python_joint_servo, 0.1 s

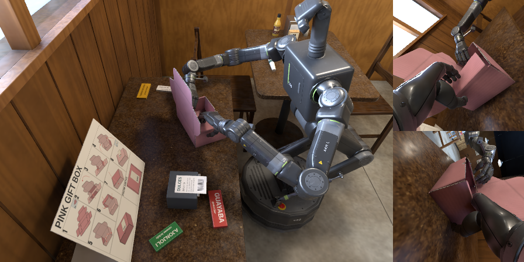R joints 63 42 -51 82 110 -61 -96, 584 -132 24, 43 36 -83, -30 92 25, 28, tips 15 25 124, 21 68 125, 4 68 125, -13 70 122, -27 72 109. L joints 60 51 -52 114 81 -39 -34, 524 84 91, 44 -32 -84, -17 89 -43, 52, tips 15 -13 124, 21 -81 125, 4 -80 125, -12 -81 121, -28 -83 110. Torso joints 172. Base. Camera 690 922 899, -10 -71 -70, -99 15 0
right.servo_j([1.105, 0.728, -0.891, 1.438, 1.924, -1.063, -1.676])
right.gripper.move(0.028)
right.move_thumb(0.015, 0.025, 0.124)
right.move_index(0.021, 0.068, 0.125)
right.move_middle(0.004, 0.068, 0.125)
right.move_ring(-0.013, 0.070, 0.122)
right.move_little(-0.027, 0.072, 0.109)
left.servo_j([1.054, 0.885, -0.906, 1.987, 1.416, -0.677, -0.590])
left.gripper.move(0.052)
left.move_thumb(0.015, -0.013, 0.124)
left.move_index(0.021, -0.081, 0.125)
left.move_middle(0.004, -0.080, 0.125)
left.move_ring(-0.012, -0.081, 0.121)
left.move_little(-0.028, -0.083, 0.110)
torso.move(0.172)
base.move(0.000, 0.000, 0.000)

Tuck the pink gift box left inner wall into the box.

right.servo_j([1.094, 0.730, -0.892, 1.445, 1.915, -1.048, -1.686])
left.servo_j([1.061, 0.853, -0.958, 2.042, 1.111, -0.739, -0.408])
left.gripper.move(0.033)
left.move_thumb(0.016, -0.032, 0.121)
left.move_index(0.021, -0.071, 0.125)
left.move_middle(0.004, -0.076, 0.125)
left.move_ring(-0.012, -0.077, 0.121)
left.move_little(-0.028, -0.079, 0.110)
